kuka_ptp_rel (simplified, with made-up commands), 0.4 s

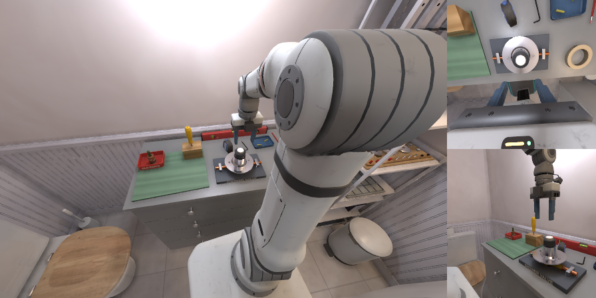R joints 13 0 117 0 63 -6, 436 -89 242, 0 0 -100, -12 -99 0, 60. Torso joints 510. Base. Camera 2 127 664, 68 -20 -70, -28 -96 0

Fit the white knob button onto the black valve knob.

PTP_REL {A1 0.85, A2 -6.28, A3 5.37, A4 0.03, A5 0.63, A6 -0.87}
